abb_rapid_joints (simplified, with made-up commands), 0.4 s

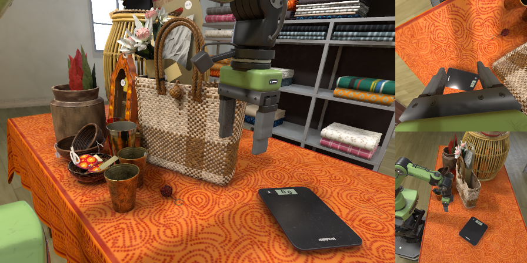R joints -1 29 0 86 1 64 -3, 458 3 255, 1 -1 -100, -5 100 -1, 73. Torso joints 174. Camera 180 -266 405, 52 78 -35, 84 -54 6
MoveAbsJ [-1.0,28.5,-0.2,86.4,0.9,64.2,-2.7], v10, fine, tool0;
g_MoveTo 72.7;
Set_torso [173.6];

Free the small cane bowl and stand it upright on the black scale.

MoveAbsJ [-14.7,19.4,0.1,102.3,7.0,51.8,-7.7], v300, fine, tool0;
g_MoveTo 35.7;
